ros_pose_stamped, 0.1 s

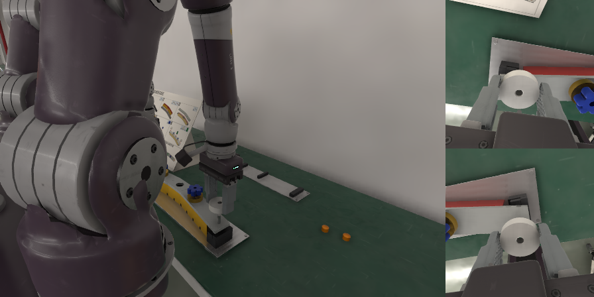R 343 -42 120, 0 0 -100, -1 -100 0, 49. L 374 380 110, 0 -1 -100, -1 -100 1, 49. Base. Camera 9 -414 453, 63 69 -37, 74 -67 2
right_pose: {position: {x: 0.3430, y: -0.0422, z: 0.1203}, orientation: {x: 1.000, y: -0.003, z: -0.002, w: 0.000}}
right_gripper: {position: 0.0487}
left_pose: {position: {x: 0.3738, y: 0.3803, z: 0.1104}, orientation: {x: 1.000, y: -0.003, z: 0.002, w: 0.007}}
left_gripper: {position: 0.0486}
base: {forward: 0.0000, left: 0.0000, turn_left: 0.000}

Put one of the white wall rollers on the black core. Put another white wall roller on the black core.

right_pose: {position: {x: 0.3435, y: -0.0416, z: 0.1167}, orientation: {x: 1.000, y: -0.003, z: -0.002, w: -0.002}}
right_gripper: {position: 0.0388}
left_pose: {position: {x: 0.3530, y: 0.3950, z: 0.1141}, orientation: {x: 1.000, y: -0.003, z: -0.003, w: 0.004}}
left_gripper: {position: 0.0391}
base: {forward: 0.0000, left: -0.0001, turn_left: 0.000}
